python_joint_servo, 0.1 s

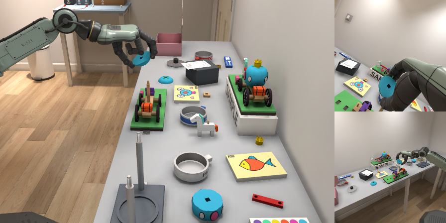R joints 14 -6 121 -14 -49 23, 600 -144 213, 49 -12 -87, 73 -49 48, 59, tips 20 17 148, 31 96 150, 8 94 150, -13 52 67. Torso joints 718. Base. Camera 89 -982 558, 52 70 -49, 80 -59 0
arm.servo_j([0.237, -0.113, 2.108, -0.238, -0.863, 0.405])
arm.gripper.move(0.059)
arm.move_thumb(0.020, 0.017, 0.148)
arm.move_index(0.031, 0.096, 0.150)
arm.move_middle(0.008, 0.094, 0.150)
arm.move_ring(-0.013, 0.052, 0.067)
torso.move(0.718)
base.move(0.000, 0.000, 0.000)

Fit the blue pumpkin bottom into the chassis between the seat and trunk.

arm.servo_j([0.263, -0.091, 2.103, -0.181, -0.908, 0.340])
arm.gripper.move(0.044)
arm.move_thumb(0.020, 0.025, 0.148)
arm.move_index(0.030, 0.092, 0.150)
arm.move_middle(0.008, 0.090, 0.149)
